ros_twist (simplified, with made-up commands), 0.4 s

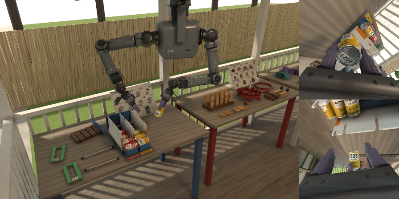R 300 -367 1078, 3 51 -86, -93 -29 -21, 74. L 246 -175 1043, 26 -50 -83, 80 -37 47, 53. Base. Camera 1746 -396 1872, -89 8 -44, 11 99 -4

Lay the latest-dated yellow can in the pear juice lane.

right_twist: {linear: {x: 0.008, y: 0.184, z: 0.079}, angular: {x: 0.65, y: -0.01, z: -0.05}}
right_gripper: {position: 0.074}
left_twist: {linear: {x: 0.097, y: -0.070, z: 0.117}, angular: {x: -0.37, y: -0.20, z: 0.00}}
left_gripper: {position: 0.042}
cmd_vel: {linear: {x: 0.000, y: 0.000}, angular: {z: 0.000}}
